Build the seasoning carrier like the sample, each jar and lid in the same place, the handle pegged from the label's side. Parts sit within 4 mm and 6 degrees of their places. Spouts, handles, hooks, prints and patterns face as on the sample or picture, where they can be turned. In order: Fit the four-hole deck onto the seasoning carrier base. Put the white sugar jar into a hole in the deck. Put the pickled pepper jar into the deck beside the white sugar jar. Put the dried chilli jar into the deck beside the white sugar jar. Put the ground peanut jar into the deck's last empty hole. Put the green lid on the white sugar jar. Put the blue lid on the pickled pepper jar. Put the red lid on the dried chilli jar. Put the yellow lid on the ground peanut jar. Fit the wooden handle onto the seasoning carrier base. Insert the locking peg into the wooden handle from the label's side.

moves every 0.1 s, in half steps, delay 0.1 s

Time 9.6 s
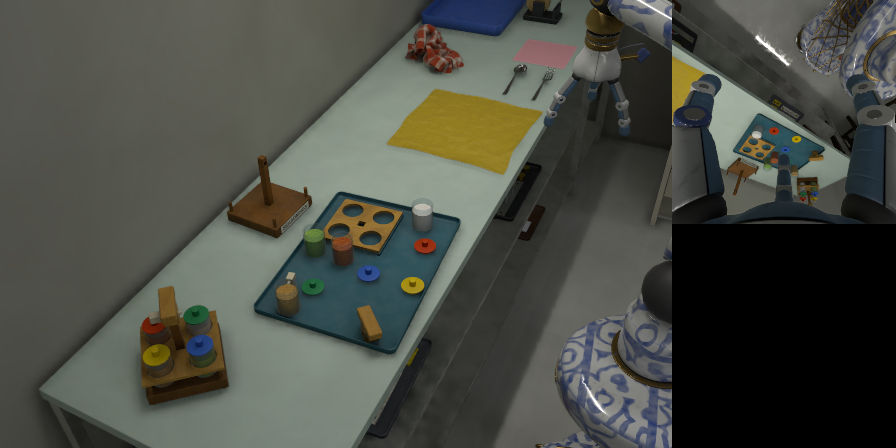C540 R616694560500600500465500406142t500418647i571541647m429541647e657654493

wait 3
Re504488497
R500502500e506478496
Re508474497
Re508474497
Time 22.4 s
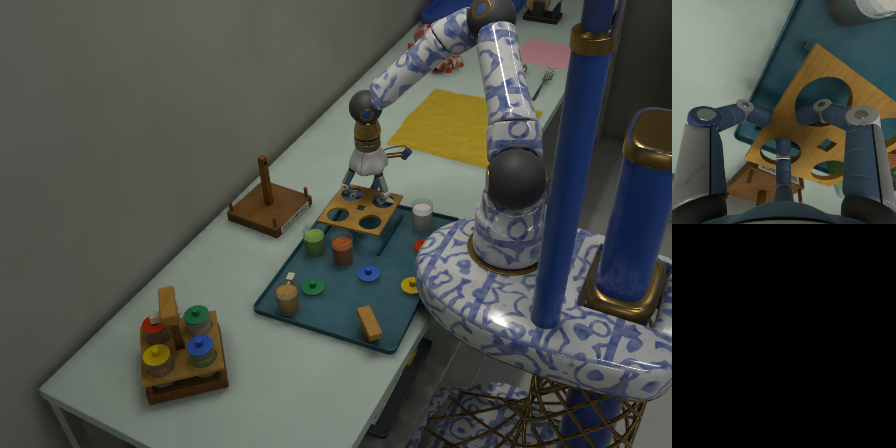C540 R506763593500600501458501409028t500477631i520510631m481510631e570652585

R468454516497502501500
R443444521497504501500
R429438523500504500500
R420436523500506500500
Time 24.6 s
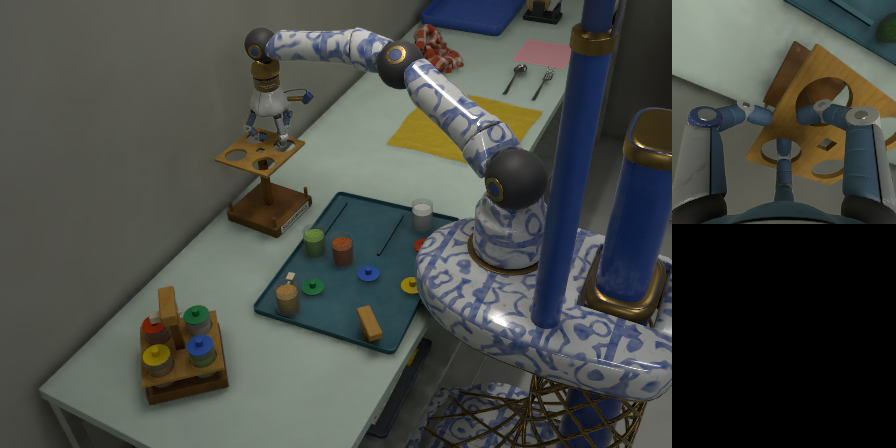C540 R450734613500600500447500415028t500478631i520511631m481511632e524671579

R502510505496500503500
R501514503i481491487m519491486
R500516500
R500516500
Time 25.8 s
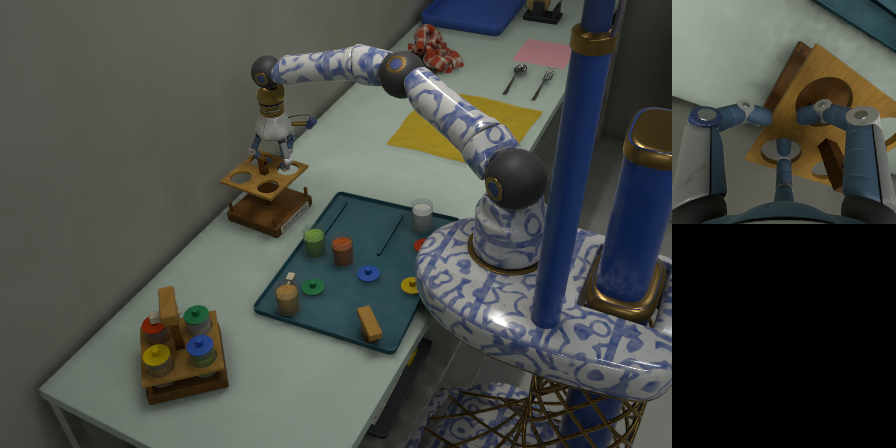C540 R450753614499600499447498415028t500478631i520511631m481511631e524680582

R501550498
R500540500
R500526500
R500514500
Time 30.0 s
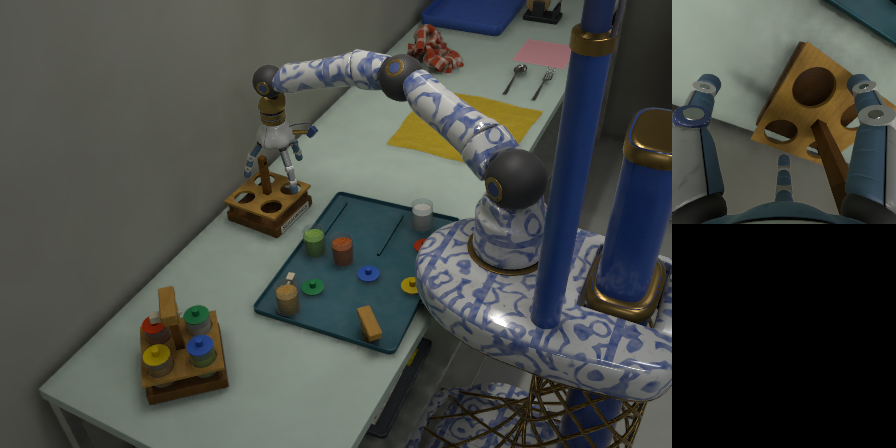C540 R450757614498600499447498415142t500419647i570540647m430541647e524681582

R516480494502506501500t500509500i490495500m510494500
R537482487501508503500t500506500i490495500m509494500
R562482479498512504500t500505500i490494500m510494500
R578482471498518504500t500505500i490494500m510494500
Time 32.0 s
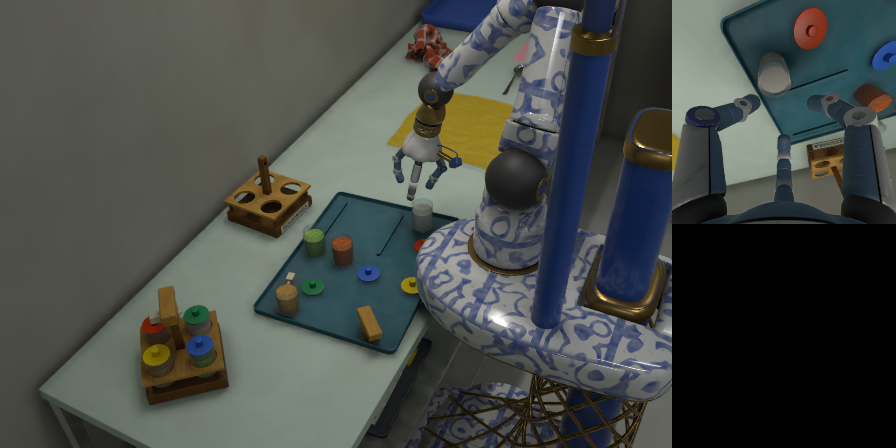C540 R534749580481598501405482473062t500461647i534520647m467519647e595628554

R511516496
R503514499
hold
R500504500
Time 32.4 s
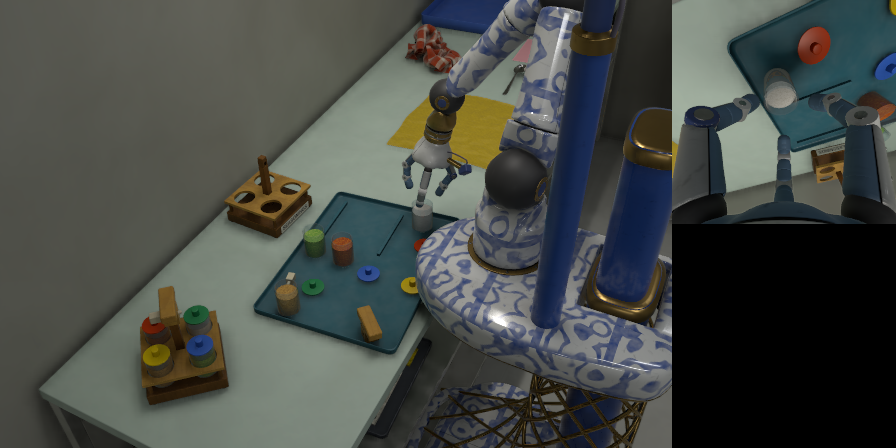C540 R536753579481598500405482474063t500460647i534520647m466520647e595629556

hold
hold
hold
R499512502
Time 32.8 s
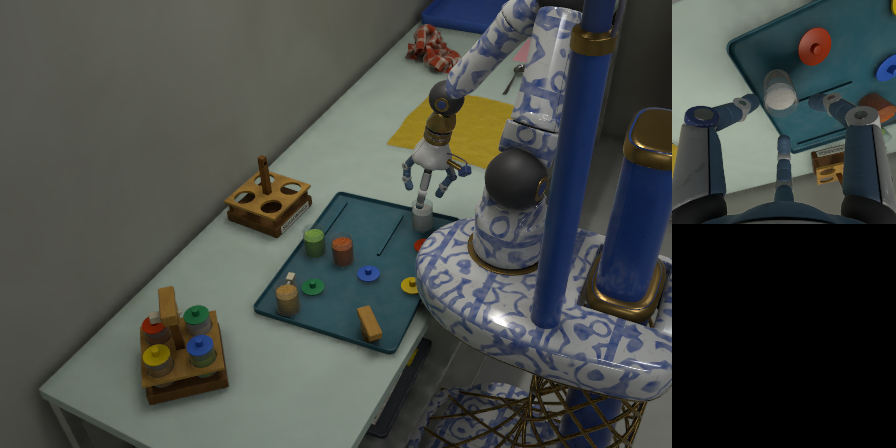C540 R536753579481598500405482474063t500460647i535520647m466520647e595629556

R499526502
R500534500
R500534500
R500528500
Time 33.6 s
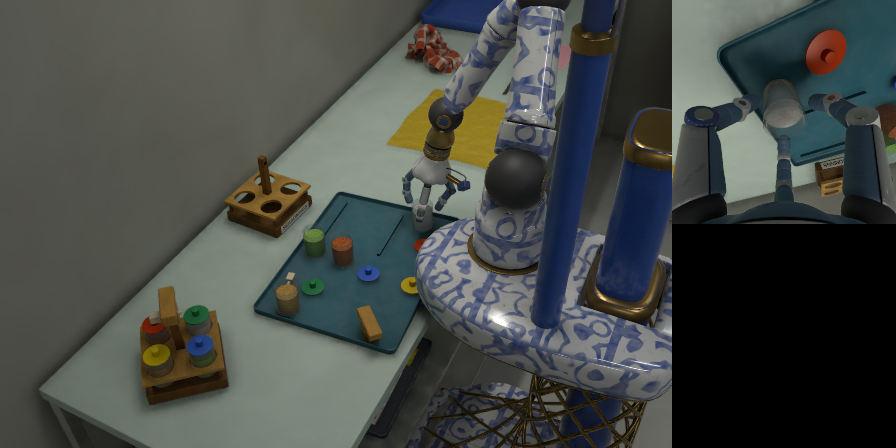C540 R536763579481598500405482474063t500460647i535520647m466520647e588632564

hold
Rt500503500i497499500m503498500
Rt500509500i493496500m508495500
Rt500503499i497498499m504498499
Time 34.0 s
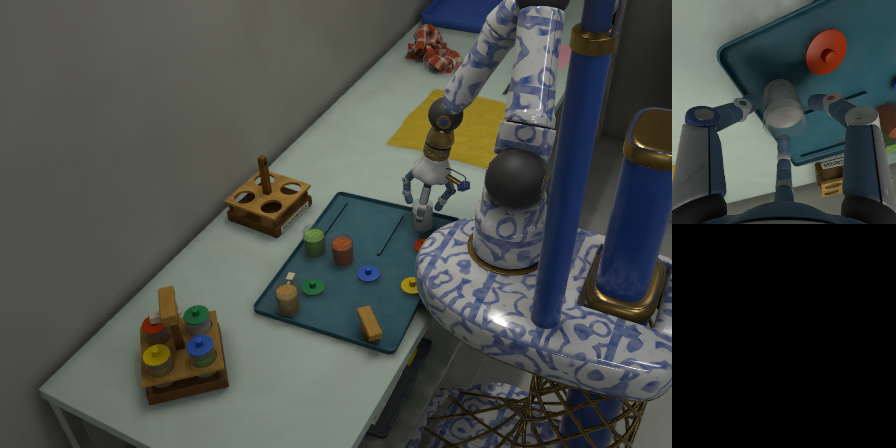C540 R536763579481598500405482474056t500464647i532519647m469518647e588632564

Rt500511497i486492496m514492496
Rt500505500i497498500m504498500
Rt500499501i501500501m500500501
Rt500508498i489494497m512493496
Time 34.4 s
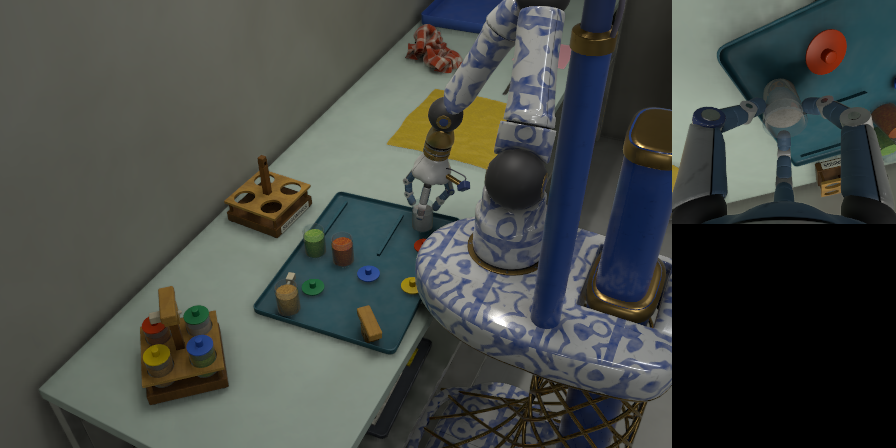C540 R536763579481598500405482474047t500468646i528516646m473516647e588632564

Rt500518493i476486489m524486488
Rt500523490i471483484m529483483
Rt500521491i473485486m527485485
Rm526485486
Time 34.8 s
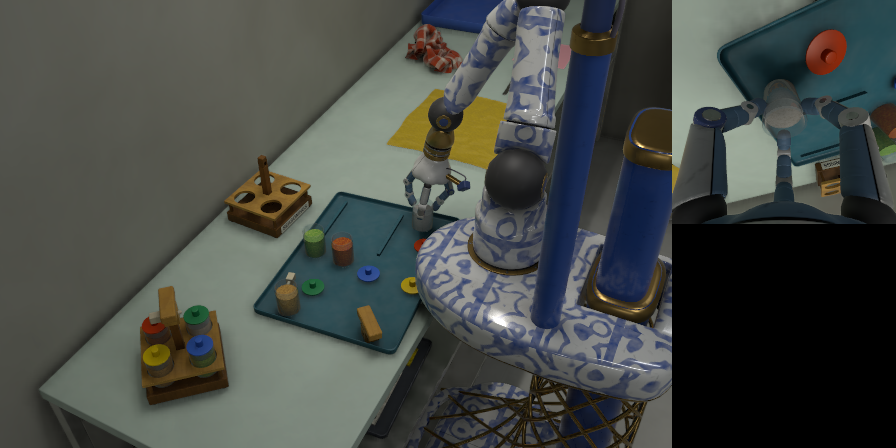C540 R536763579481598500405482474043t500470646i526515646m476514646e588632564

Ri474486487
Rm525485486
R500498500
R500486500
R501476498
R495474493
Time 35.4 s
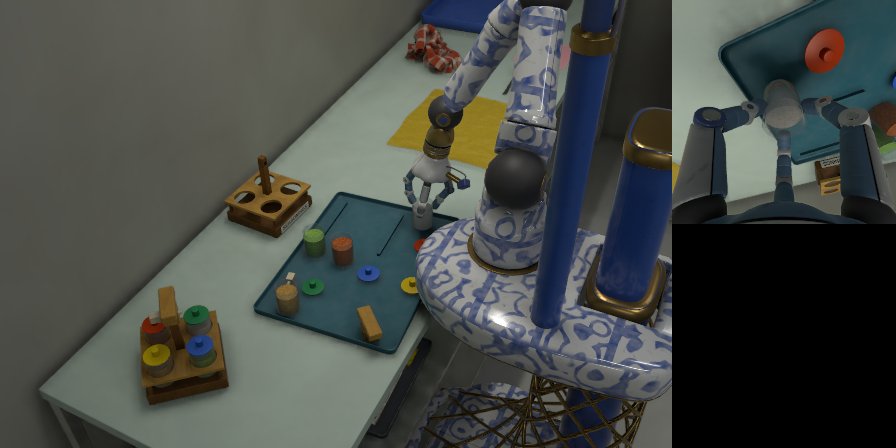C540 R536761579481598500405482474043t500470646i526515646m475514646e589632563

R482476491e495486482
R456476490500502500500
R432476489500508500500
R413476491500516500500
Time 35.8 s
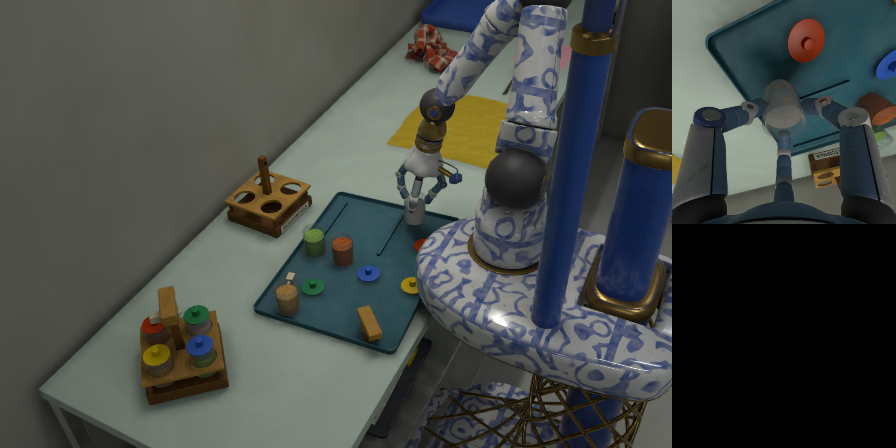C540 R529756577481598501405482475043t500470646i526515646m475514646e587629559

R400476491499522502500
R394478493497526501500
R394478497499528502500
R394480499499528502500
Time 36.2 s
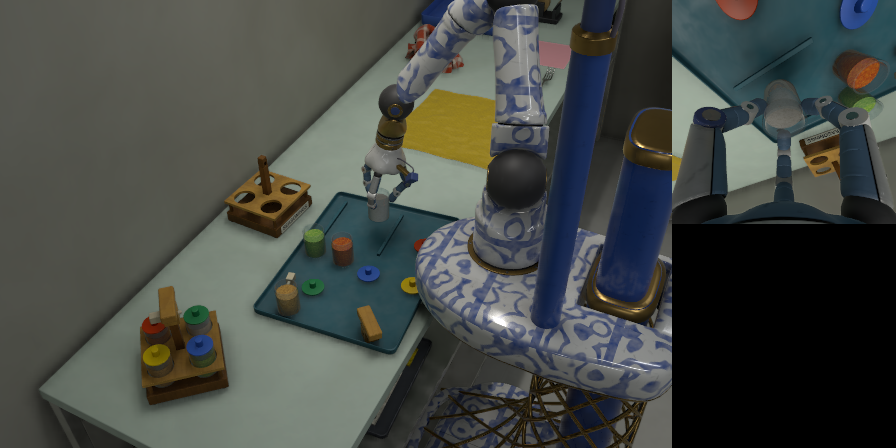C540 R504750575482598503402482495043t500470646i526515646m475514646e569628561

R394480499500530500500
R393482501500532500500
R392482503500532500500e437532525
R395484506500532500500e444548542
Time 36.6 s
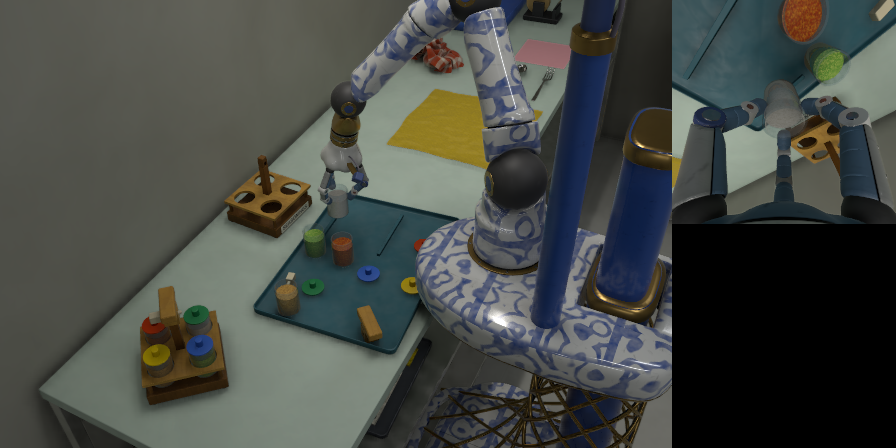C540 R480746576484599507403483519043t500470646i526515646m475514646e553634564

R395486511499532502500e443556543
R392486512499532502500e437564538
R391486514500532500500e432572534
R393488519502532501500e426574524
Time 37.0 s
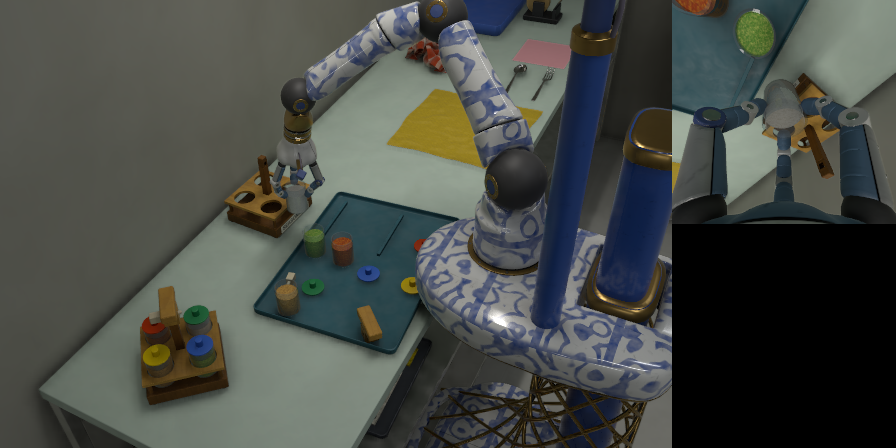C540 R457743579487599509411485542043t500470646i526515646m475514646e539648573

R396490523502530501500e421576511
R397490530502530501500e416576495
R401494539501528503500e416582486
R417500546501524503500
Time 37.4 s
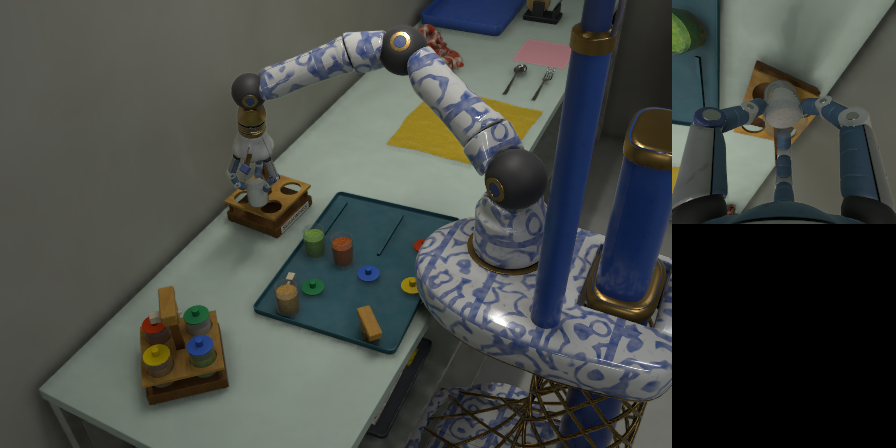C540 R434741585490599511423485562043t500470646i526515646m475514646e520666573

R442508554502520501500
R474512554502516501500
R499514548502512501500
R508512533
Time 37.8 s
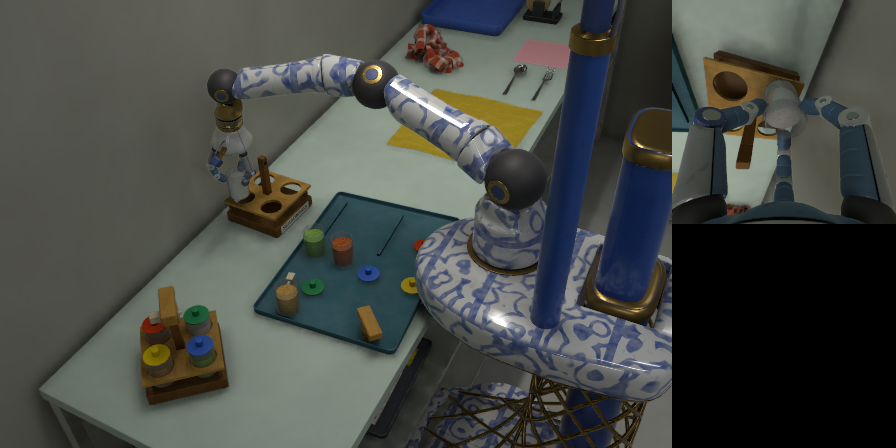C540 R427744596493599512431486571043t500470646i526515646m475514646e511677569

R506512514
R503508504
hold
R500500500i473486486
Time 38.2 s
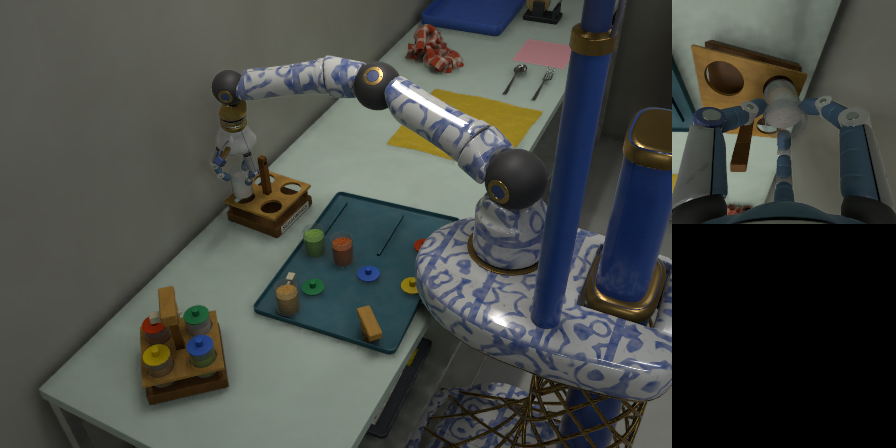C540 R428746598492599513432485572043t500470646i526515646m475514646e511678570

hold
hold
R500508500
R502516501499500502500
R502522501
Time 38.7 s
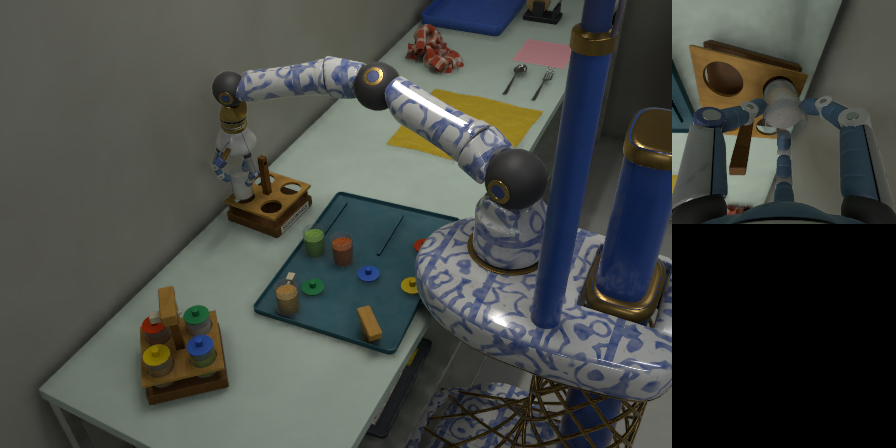C540 R428748598492599513432485572043t500470646i526515646m475514646e512678570

R502524501
R500528500
R500530500
R500526500
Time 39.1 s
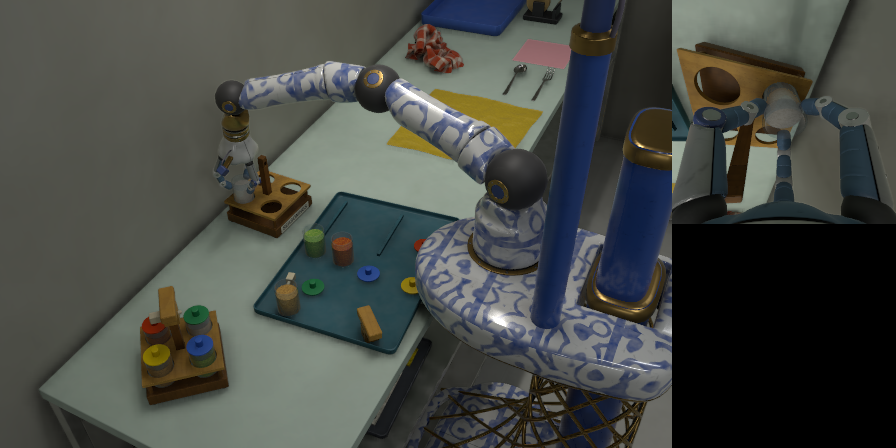C540 R428754598492599512432485572043t500470646i526515646m475514646e512681571

R500520500
R500512500
R500506500
hold
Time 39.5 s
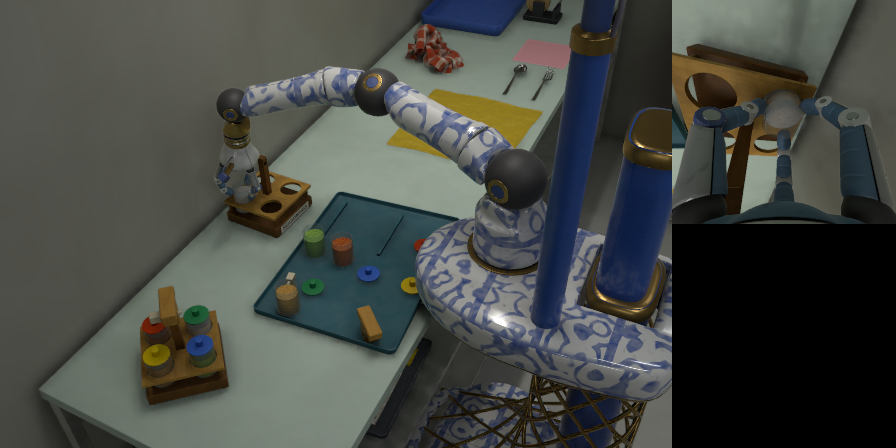C540 R428757598491599512432485572043t500470646i526515646m475514646e511682572

hold
Rt500511497i486492495m514492495
Rt500499500i499500500m501500500
Ri501500500m499500500
Rt500499500i501501500m499501500
Rt500499500i501501500m499501500
Rt500498500i501501500m498501500
Rt500495500i504502500m494503500
Ri504502500
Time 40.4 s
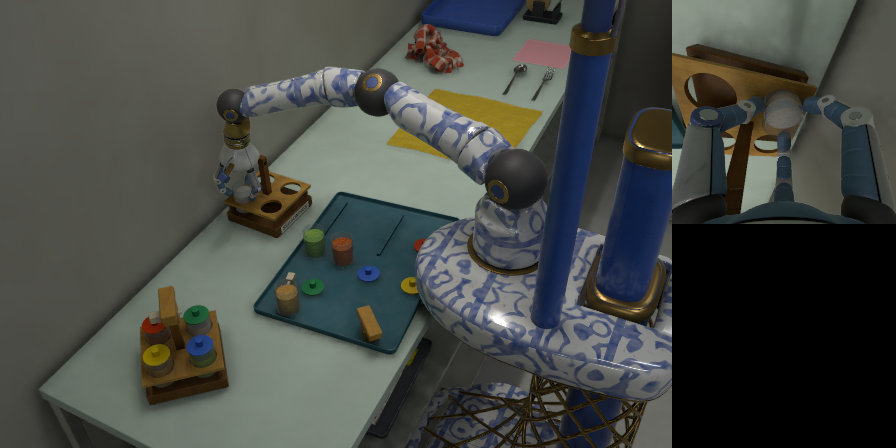C540 R428758598491599512432485572052t500465646i530517646m471517646e511683572

hold
hold
hold
hold
R502482501t500498500i502501500m498501500
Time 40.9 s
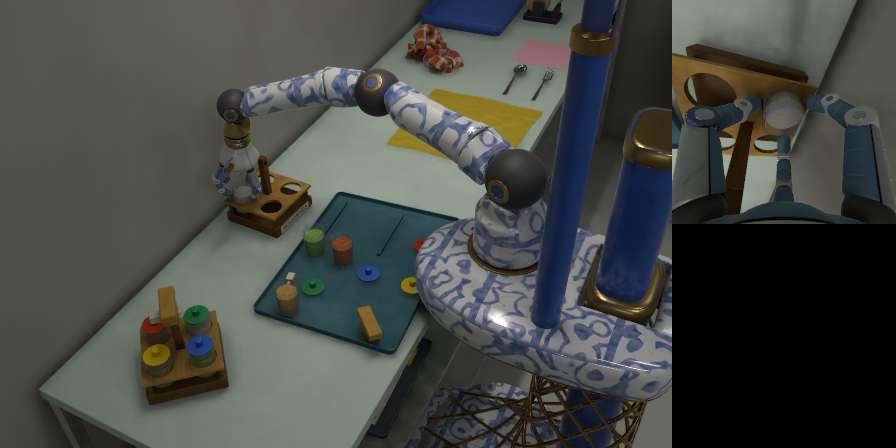C540 R428757598491599512432485572059t500462646i533519646m467519646e511683572

R500466500
R492466494503500499500
R483474485505502498500
R488480465508504497500
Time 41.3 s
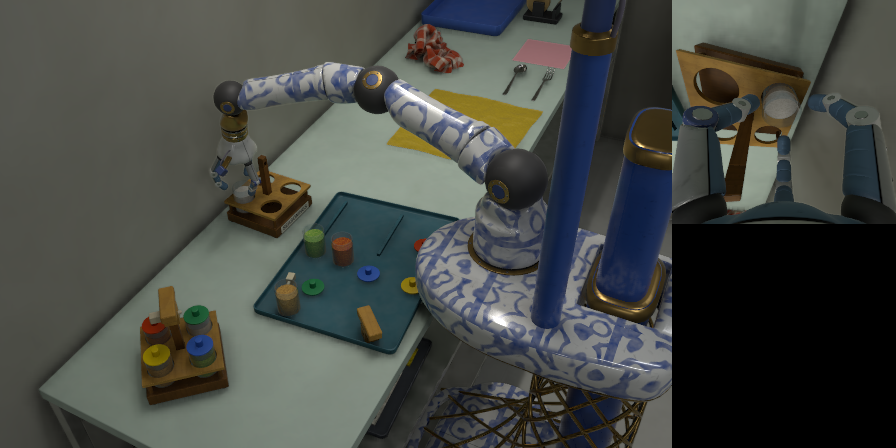C540 R427751597492599514432484572063t500460646i534520646m466520646e510680569

R504484446508506497500
R531488433506514501500
R556492427505520504500e549438524
R574496429502522505500e560440527
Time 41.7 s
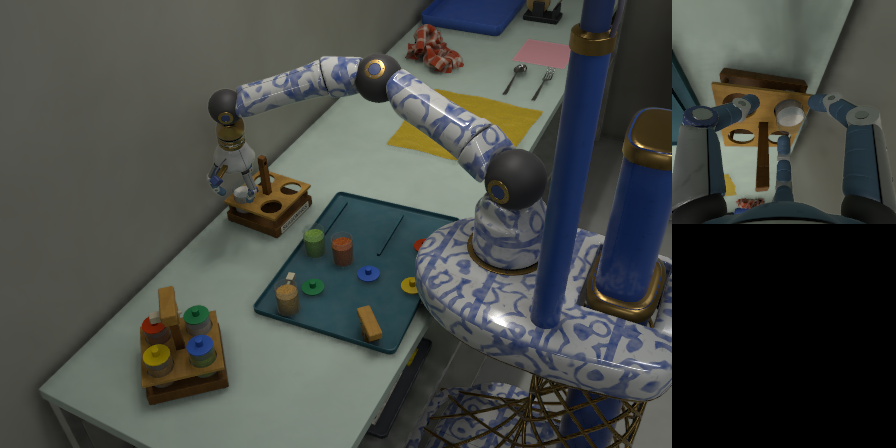C540 R432748583493598520440480577063t500460646i534520646m466520646e515669570

R583498431499524506500
R588500434496526509500
R592502438491528509500
R595504446488526510500
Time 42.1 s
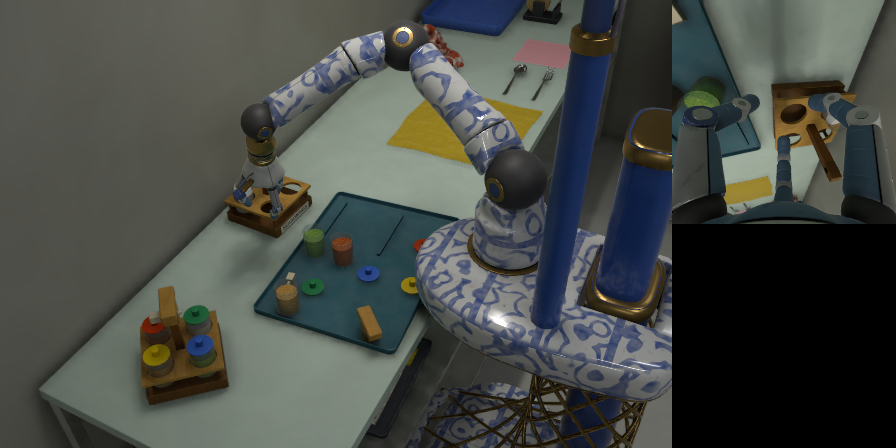C540 R451748568490597520457477587063t500460646i534520646m466520646e529655572

R593506452487524509500
R584508461485520508500
R570510474485516508500
R548512492488510505500
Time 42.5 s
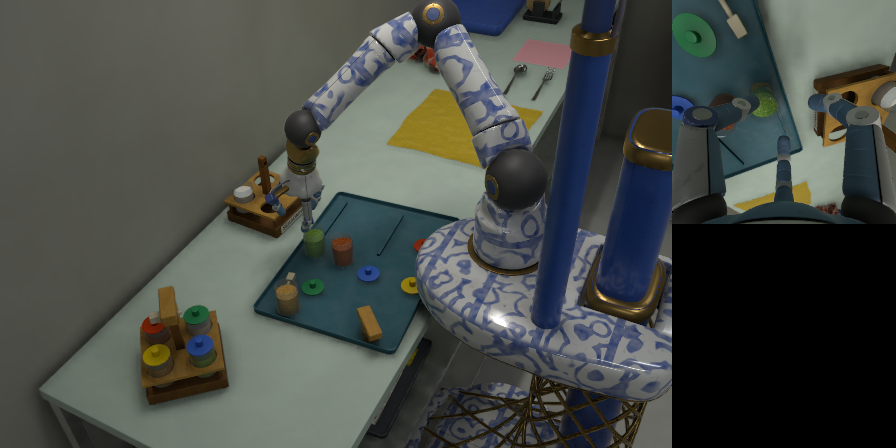C540 R469750559485598514472483595063t500460646i534520646m466520646e543645573

R527514504491506505500
R510514507
R500512504496500500500
R498508504
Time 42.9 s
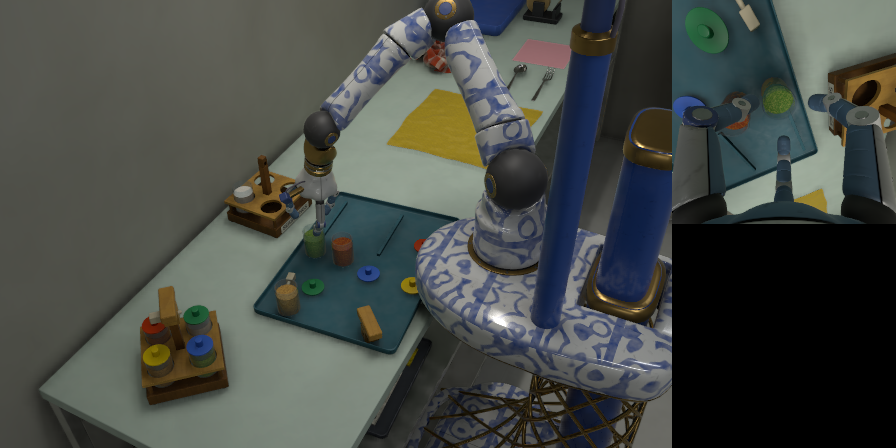C540 R472753560483598510475486596063t500460646i534520646m466520646e546645574

R499504502
R500502500
hold
hold
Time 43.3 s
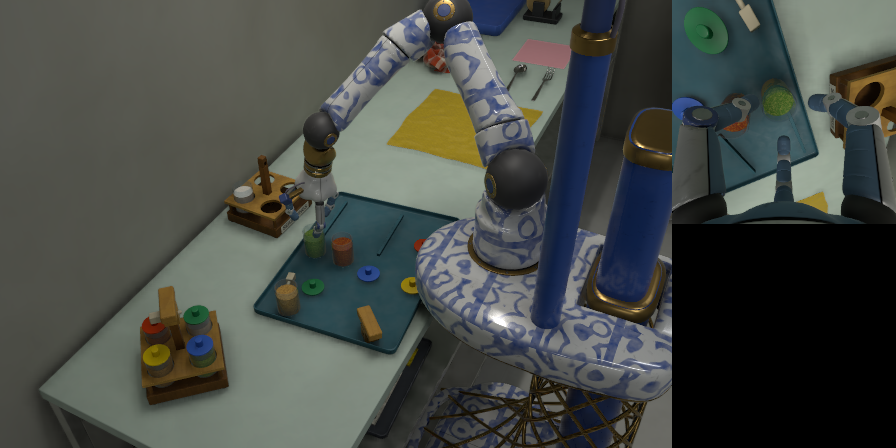C540 R472754560483598509475487596063t500460646i534520646m466520646e546647575

hold
R500512500
R501526498
R499532497
R499532497
